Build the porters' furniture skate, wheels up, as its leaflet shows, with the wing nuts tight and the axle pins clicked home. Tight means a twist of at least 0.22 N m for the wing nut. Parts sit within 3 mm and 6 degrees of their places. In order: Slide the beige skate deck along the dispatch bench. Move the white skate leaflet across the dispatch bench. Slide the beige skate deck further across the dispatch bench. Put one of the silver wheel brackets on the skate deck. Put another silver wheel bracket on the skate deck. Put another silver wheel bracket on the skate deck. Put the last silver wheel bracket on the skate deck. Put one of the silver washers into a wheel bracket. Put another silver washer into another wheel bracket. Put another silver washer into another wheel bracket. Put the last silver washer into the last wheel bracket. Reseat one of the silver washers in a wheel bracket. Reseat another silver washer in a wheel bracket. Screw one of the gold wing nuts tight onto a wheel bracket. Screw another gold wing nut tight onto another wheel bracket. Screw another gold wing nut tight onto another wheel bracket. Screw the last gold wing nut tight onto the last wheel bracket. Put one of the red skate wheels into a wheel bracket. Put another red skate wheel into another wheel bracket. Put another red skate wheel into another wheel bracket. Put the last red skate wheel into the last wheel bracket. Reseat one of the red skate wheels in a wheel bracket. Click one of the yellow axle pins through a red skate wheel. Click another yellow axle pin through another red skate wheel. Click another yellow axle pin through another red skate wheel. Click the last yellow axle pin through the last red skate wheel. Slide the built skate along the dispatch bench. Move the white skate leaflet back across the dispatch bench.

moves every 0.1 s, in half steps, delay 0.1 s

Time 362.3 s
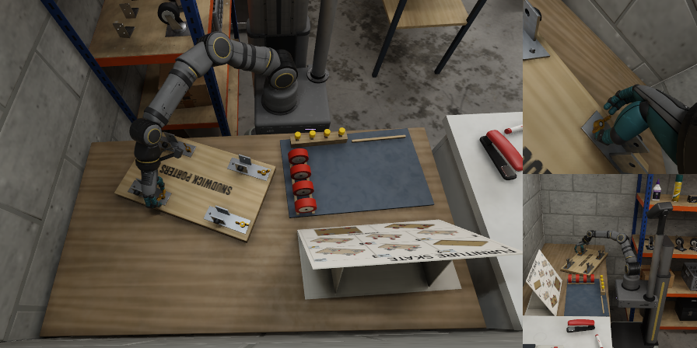C564 R411709333500600500477500403038t509512604i520563605m506563605e456654425

R511500463500492500500t505501500
R502500462500492500500t505503500
R489500465500492500500t505505500
R482500470500492500500t504507500
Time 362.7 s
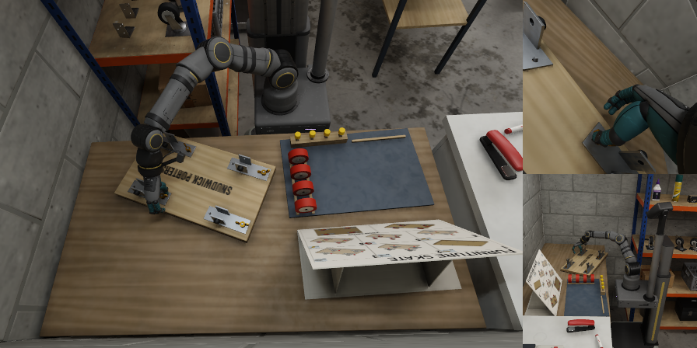C564 R413709328500600500482500402041t513509604i520563605m506563605e455658421

R473500479500492500500t502508500
R468500488500492500500t500508500
R464500499500492500500t498507500
R467502507500492500500t497506500
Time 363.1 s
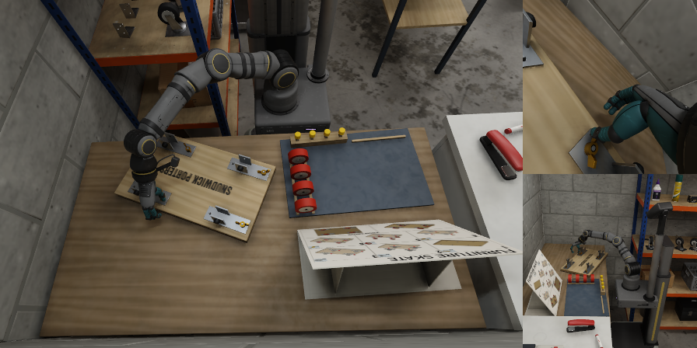C564 R410709325500600500486500401037t517514605i520563605m506563605e454663417

R470502518500492500500t495504499
R477500526500492500500t494502499
R485500533500492500500t494500499
R495500536500492500500t495497500
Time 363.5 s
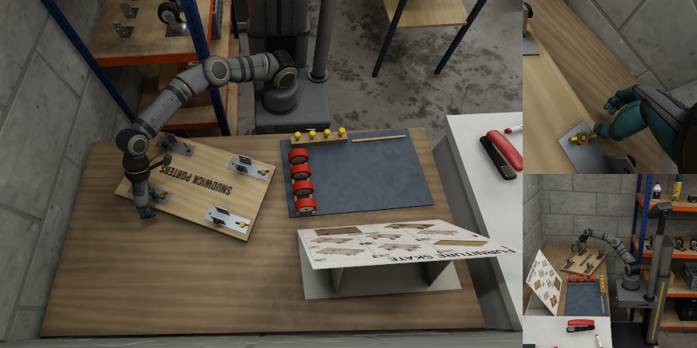C564 R405709327500600500490500400029t515521604i520563605m506563605e452666416

R507500535500490500500t496495501
R516500533500490500500t497494501
R526500527500490500500t498493501
R535500520500492500500t499493501
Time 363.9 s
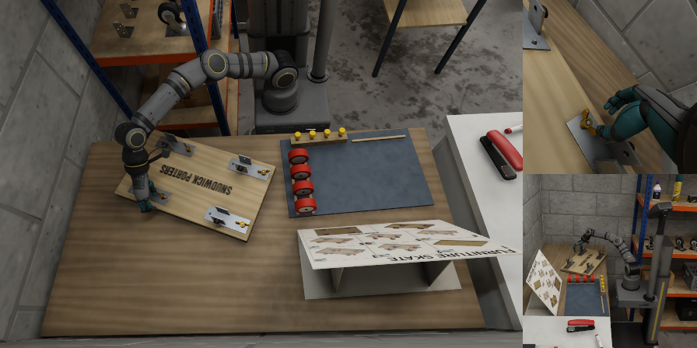C564 R406709332500600500494500400030t511521604i520563605m506563605e451664421

R538500509500492500500t501493500
R539500498500492500500t502494500
R538500488500492500500t503495500
R533500479500492500500t504497500
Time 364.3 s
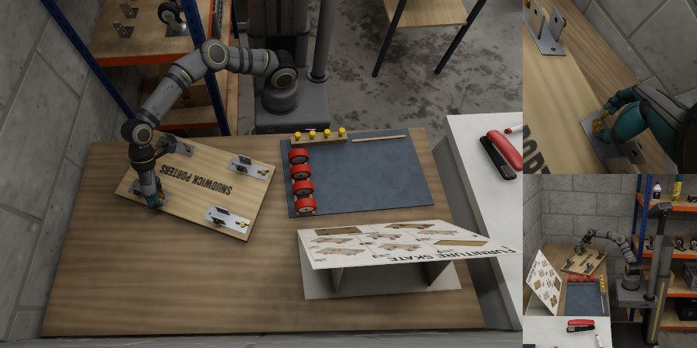C564 R410709334500600500499500400036t508515604i520563605m506563605e452660425

R526500471500492500500t505499501
R516500465500492500500t506501501
R503500463500492500500t506503500
R493500465500492500500t505506500
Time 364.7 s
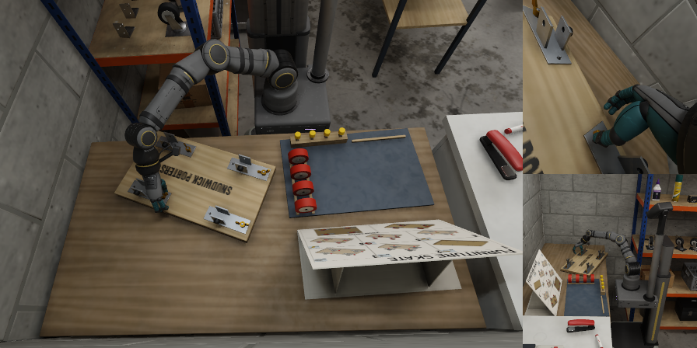C564 R415709331500600500503500400042t511509605i520563605m506563605e452660423

R484500471500492500500t503507500
R480500478500492500500t501508500
Rt500509499
Rt498508499
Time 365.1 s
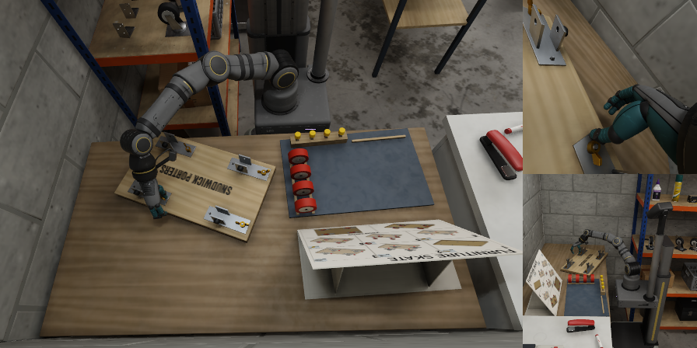C564 R413709326500600500507500400039t516511605i520563605m506563605e452665417

R495500497t497507499
Rt496505499
Rt495503500
Rt495502500
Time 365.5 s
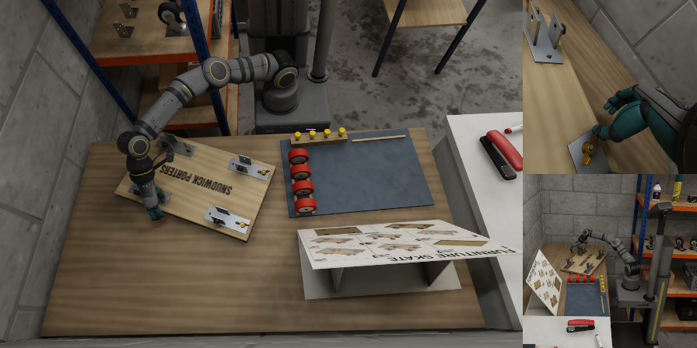C564 R412709325500600500509500400033t516518604i520563605m506563605e452667415

Rt495501500
Rt496500500
R498494499t498504500i500496500m500495500
R499482502499496502500
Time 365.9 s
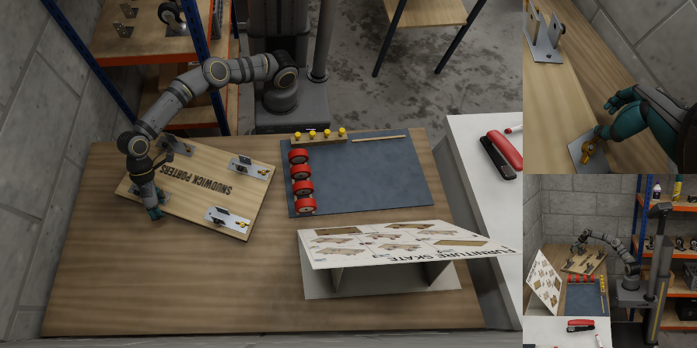C564 R412709325500600500509500400032t514518604i520563605m506563605e452667415

R498474508497484505500t499505500i500496500m500495500
R499478520494460515500t498504500i500496500m500494500
R499486531490436524500i500496500
R499496540486418531500t499499500i500498500m500499500
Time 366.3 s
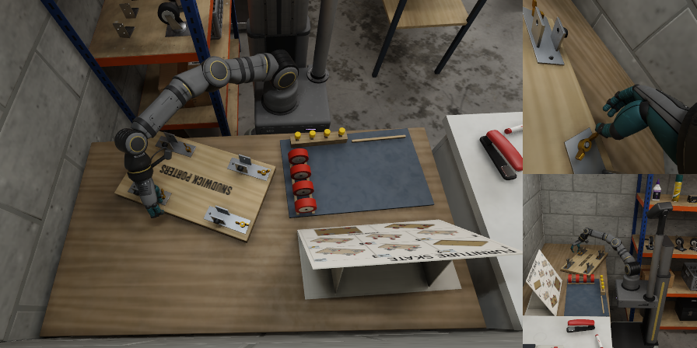C564 R412706327496600498519499402020t513524605i520557605m506556606e452667416

R499498545485410533500t500505499i500498500m500497499
R500500547484406535500t500501500i500500501m500499500
R499502545485412533500t500502499i500499500m500498499
R499510536486428527500t500498500i500499500m500501500
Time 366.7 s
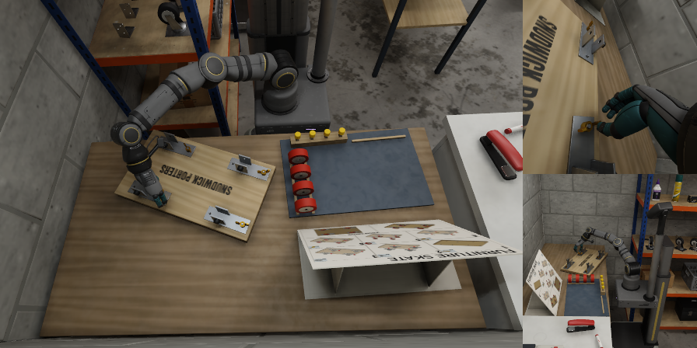C564 R411706333482597485561499421016t513526604i520556606m506553605e449668420

R500516525491448518500e486520513
R500526513494468511500i500499500
R502526505499490502500
R500520500505512491500
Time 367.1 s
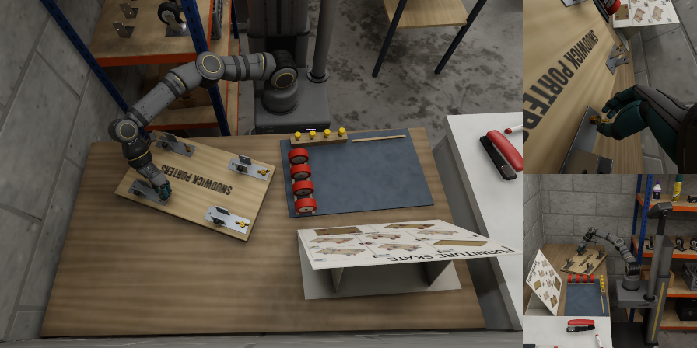C564 R411708336478594475579502439017t513525604i520554605m506554605e447670422

R499510497512536477500
R498502495519566465500
R499500493525588457500
R500498491526604459500
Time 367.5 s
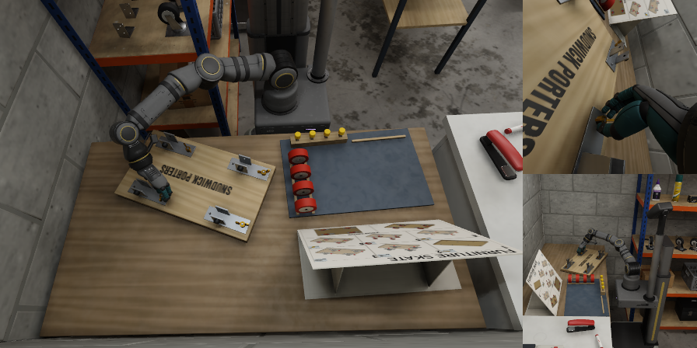C564 R411710337483597482571499430017t513524604i520554605m506554605e447671422

R499500493522612466500
R499498493514614478500t501501500
R500500496506616488500
R500500496501616494500t502502500m499499500
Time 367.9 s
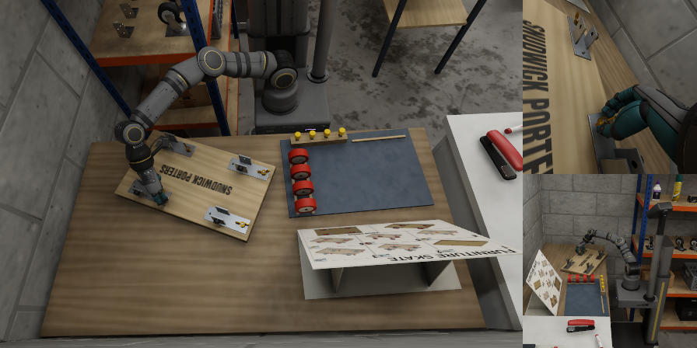C564 R411710336498600500516500401019t511523604i520554605m506555605e451661426

R502502496499616497500m499498500
R500502496498616499500t503503500e585420476
R499500497497614501500t504504500
R497498496499608502500t505504500
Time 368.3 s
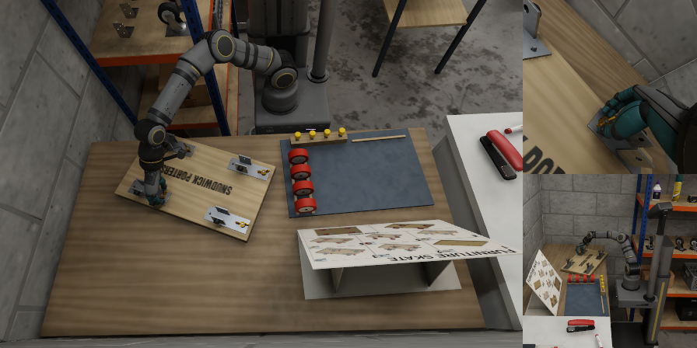C564 R411711335500600501465502406020t510523604i520554605m505556606e459651425

R497498496499598502500t506504500m499496499
R497498496499590502500t507504500
R496498498499580502500t508505500m499495499
R496498498501572503500t510505499
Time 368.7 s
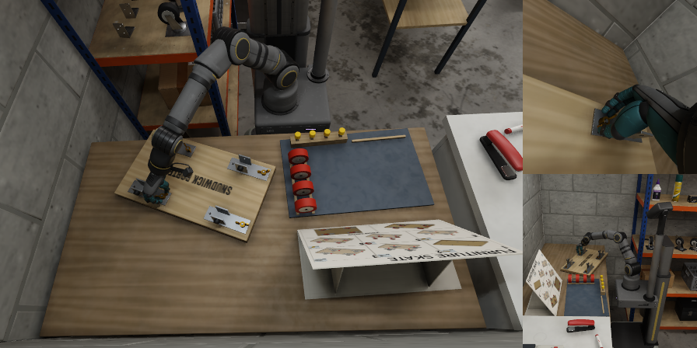C564 R411711335501600500419501441020t508523605i520554605m506557606e472645416

R496498498501566503500t511506499m499494498
R498498499501558503500t512506499m498493498
R498498499501552503500t513507499
R498498499499544502500m498492497
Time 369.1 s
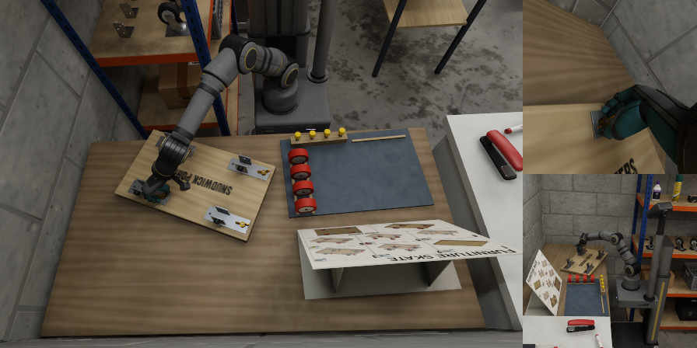C564 R411710335501600500406501467021t508522605i520554605m507557606e475647411

R497498501500536500500t515508498
R499498502500526500500m497491496
Rt517509498
Rt517510497m497491496
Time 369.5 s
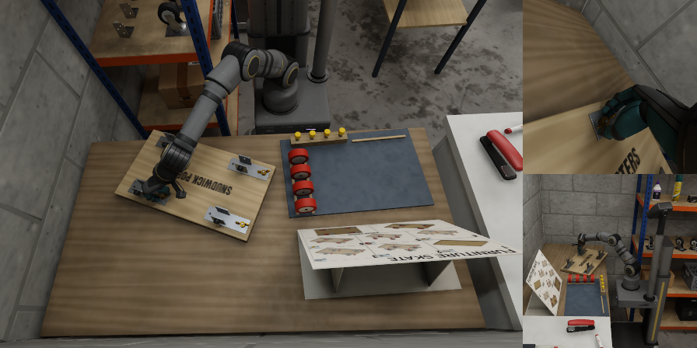C564 R410710334500600500401500485021t508522605i520554605m507557606e476649407

Rt518510497m498490496
Rt519511497
Rt520511497
R502498501500494500500t520507497i500505500m497495496
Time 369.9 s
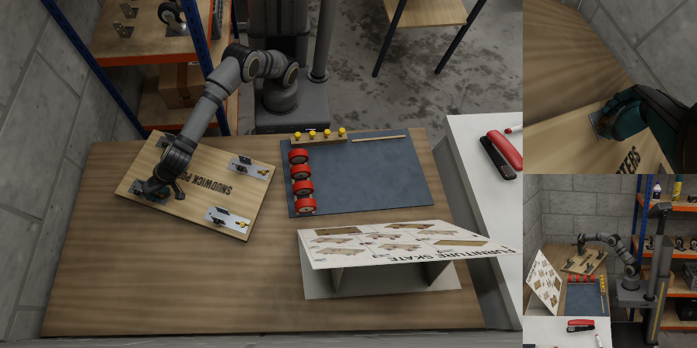C564 R410711335500600500401500488021t508522604i520554605m506556606e476649407

R501498503500468500500t521500498i500511500m496501497e491486527
R501494503500448500500t522494498i500515500m496508497
R501480503500444500500t522491498i500511500m496509498
R509458500500452500500t518493498m497508499
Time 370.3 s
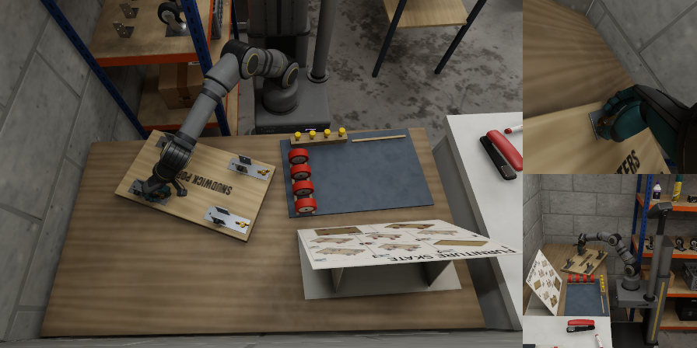C564 R410710335500600500404500472036t521516604i520566605m503563604e475646411

R523428499500464500500t497494501m501506501
R547408495500470500500t485495502m503504502
R587408493500466500500t484497502
R620426491500460500500t489499501m502500501
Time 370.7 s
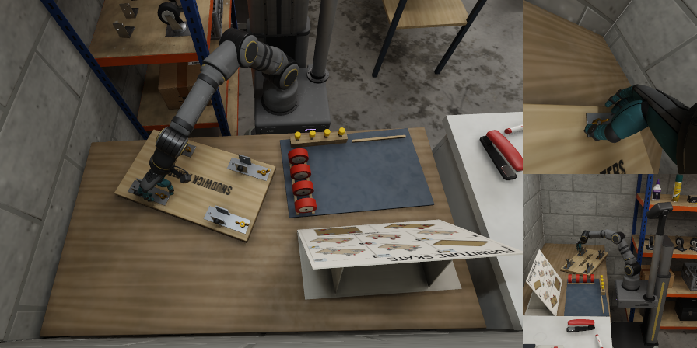C564 R413702335500600500411500454047t524510604i520570605m503569604e476643415

R650454490500454500500t495500500
R664476489500450500500
R671490488500446500500
R674498487503446499500
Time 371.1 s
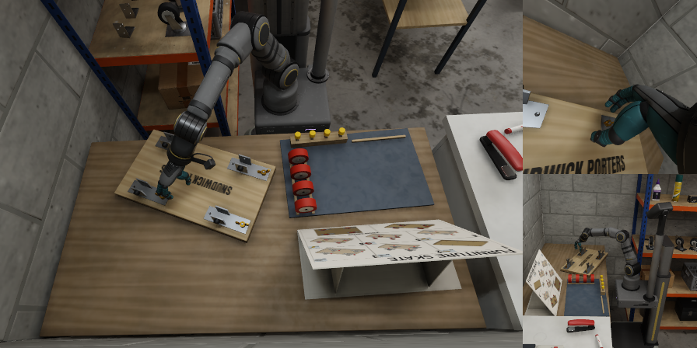C564 R436693333499600500425499433048t513509605i520570605m505570605e487635424

R676500488503446499500
R676502488501446498500
R676500488501444498500
R676500488501444498500
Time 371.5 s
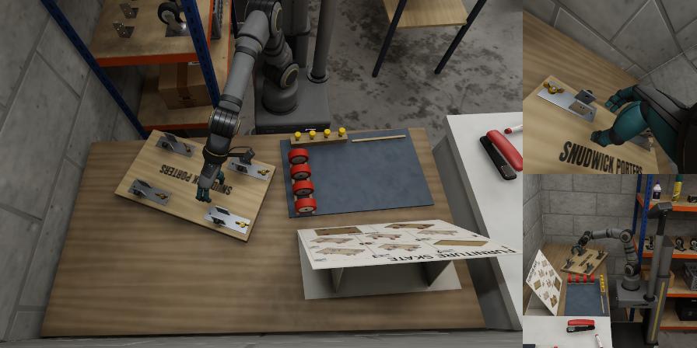C564 R459693331499600500444500417048t513509605i520570605m505570605e493632428

R674500487501444498500
R674500487501446498500
R674500487501446498500
R673500489500446500500
